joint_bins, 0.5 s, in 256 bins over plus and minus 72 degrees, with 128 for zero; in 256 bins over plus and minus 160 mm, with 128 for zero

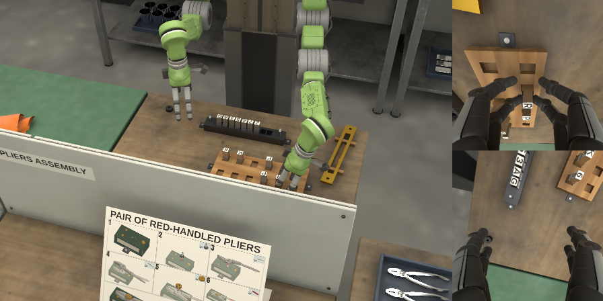R joints -3 -59 90 86 116 156 100, 348 -174 157, 2 5 -100, 96 28 4, 126, tips 18 -74 147, 18 74 147, -18 74 147, -18 -74 147. L joints 9 -3 57 45 152 129 -56, 526 190 48, -2 -31 -95, 100 -8 0, 34, tips 18 25 146, 18 -25 146, -18 -14 148, -18 15 148. Torso joints 745. Base. Camera 1652 297 1330, -68 -17 -71, -22 97 -3

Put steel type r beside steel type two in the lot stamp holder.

128 128 128 129 128 128 128 255 128 128 128 128 128 128 128 128 128 128 128 128 127 118 144 132 118 144 121 69 128 128 128 128 128 128 128 132 126 128 123 125 128 128 128 128
